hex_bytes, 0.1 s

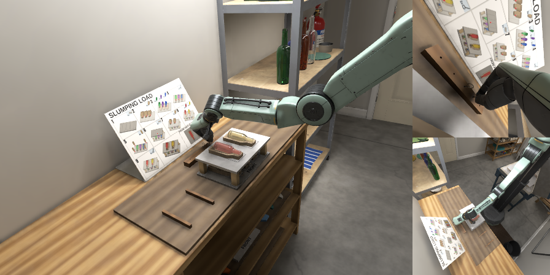R -51 637 1087, 28 88 37, -80 0 60, 0, tips 20 49 148, 22 61 150, 8 52 86, -13 49 75. Base. Camera 697, -5 50 86, 100 10 0

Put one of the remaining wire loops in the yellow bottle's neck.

7C27F9793800800800FFF8008008008008008008008007F48008007E9800800800
